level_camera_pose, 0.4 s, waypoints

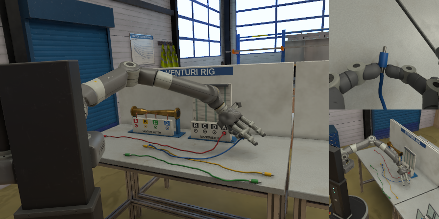R 367 399 1157, 60 80 -6, 29 -29 -91, 6, tips 0 -18 159, 30 95 176, 0 12 161, -30 99 174. Base. Camera 479, -1 20 98, 100 6 0
R592600539560580494529471409006t500500500i500500500m500500500r500500500 B500500500

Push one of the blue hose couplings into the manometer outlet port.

R575599553566575500549457425000t500520487i500499500m500471479r500495502
